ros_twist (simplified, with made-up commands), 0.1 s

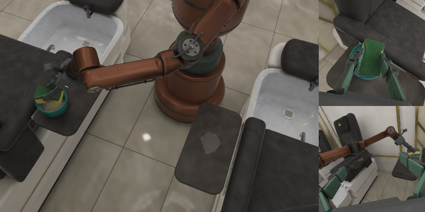R 480 -42 339, 17 97 -15, 98 -18 -3, 138. L 882 316 102, 58 -29 -76, -44 -90 1, 44. Camera 799 1045 1056, -25 -46 -85, -92 40 5

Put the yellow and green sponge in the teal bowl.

right_twist: {linear: {x: 0.000, y: 0.000, z: 0.000}, angular: {x: 0.00, y: 0.00, z: 0.00}}
right_gripper: {position: 0.138}
left_twist: {linear: {x: -0.002, y: -0.003, z: -0.088}, angular: {x: 0.00, y: 0.00, z: 0.00}}
left_gripper: {position: 0.042}
